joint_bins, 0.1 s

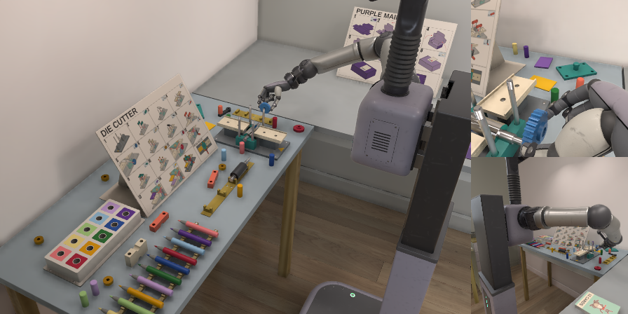R joints 106 76 47 90 -14 -29 -27, 516 -260 98, -1 74 -67, 100 1 0, 20, tips 14 17 105, 14 61 105, 5 38 52, -8 36 47. Torso joints 763. Base. Camera -122 1160 1007, 38 -71 -59, -88 -47 0

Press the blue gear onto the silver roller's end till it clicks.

119 125 132 124 136 129 119 16 128 128 128 128 128 128 128 128 128 128 128 128 128 128 128 128
